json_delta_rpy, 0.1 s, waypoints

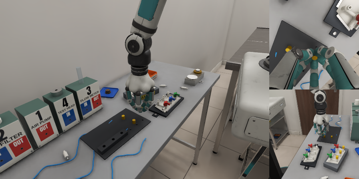R 465 27 66, 1 0 -100, -83 56 -1, 9, tips 0 -11 147, 12 -4 147, 8 11 148, -7 10 147, -11 -4 147. Camera 190 502 452, 47 -74 -49, -86 -51 -5

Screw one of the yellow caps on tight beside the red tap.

{"arm": {"position": {"x": -11.2, "y": -44.1, "z": 28.1}, "rotation": {"roll": 0.2, "pitch": -0.1, "yaw": -0.5}, "grip": 0.00, "thumb": {"thumb_x": 0.0, "thumb_y": 6.9, "thumb_z": -3.5}, "index": {"index_x": -10.1, "index_y": 4.0, "index_z": -5.5}, "middle": {"middle_x": -7.2, "middle_y": -10.0, "middle_z": -6.5}, "ring": {"ring_x": 6.7, "ring_y": -9.1, "ring_z": -5.9}, "little": {"little_x": 9.1, "little_y": 3.3, "little_z": -5.2}}}
